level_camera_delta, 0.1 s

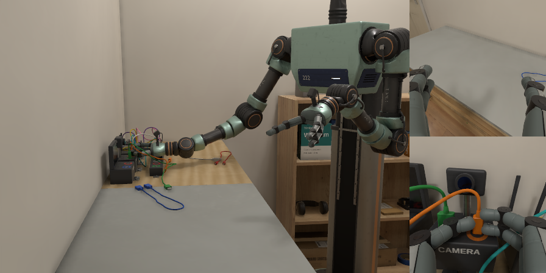R -317 352 1683, -99 3 -11, -11 -11 99, 6, tips 0 -12 129, 12 10 130, -12 12 131. L 232 193 1106, -75 41 -52, -57 0 82, 126, tips 0 75 145, 12 -74 147, -12 -74 147. Base. Camera 1228, 0 17 99, 100 1 0

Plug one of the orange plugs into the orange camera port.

R500511500501501498494t500519484i500483489m500481488 L498501500500500500500 B500500500
